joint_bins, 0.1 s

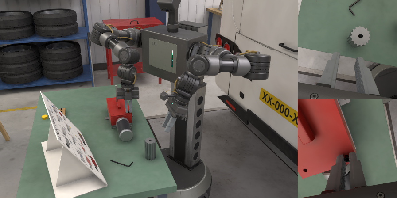R joints 108 -10 -106 93 -70 17 141, 453 64 931, 0 0 -100, -79 61 0, 9. L joints 119 67 -110 116 -68 5 -70, 523 394 1005, 36 -21 -91, -50 -87 0, 27. Torso joints 689. Base. Camera 1262 1070 1633, -62 -65 -45, -72 69 -1

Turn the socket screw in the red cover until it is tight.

131 127 124 127 132 133 89 55 128 128 128 128 128 128 128 62 128 128 128 128
